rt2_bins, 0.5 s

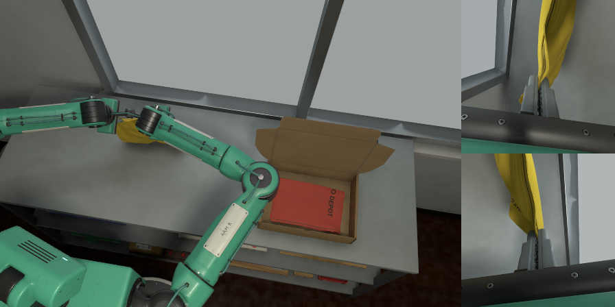R 673 -82 287, 48 1 -88, 88 1 48, 2. L 671 87 286, 47 -1 -88, -88 -1 -47, 3. Base. Camera 9 -415 1457, 45 7 -89, 16 -99 0

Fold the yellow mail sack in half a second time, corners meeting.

0 110 128 109 128 128 128 255 110 128 110 128 128 128 255 128 128 128
